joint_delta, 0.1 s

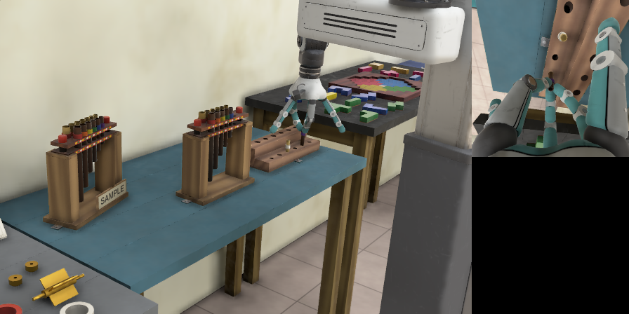R joints 28 76 76 1 28 0, 573 -272 697, 1 0 -100, 88 -48 1, 5, tips 0 -10 146, 101 -33 139, 7 9 146, -6 9 146, -101 -33 139. Torso joints 770. Base. Camera -609 1001 1223, 71 -61 -34, -64 -77 5

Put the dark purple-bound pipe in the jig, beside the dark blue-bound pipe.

R491440560500502509495t500513493i497501502m492490493r507490493l504501502
